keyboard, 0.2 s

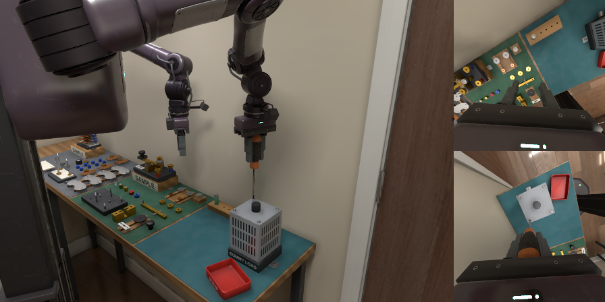R 75 352 878, 0 100 0, -87 0 -50, 29. L -161 399 1068, 0 100 0, 24 0 -97, 44. Base. Camera 647, 0 36 93, 100 1 0

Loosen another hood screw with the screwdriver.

R> w1 q22 x29
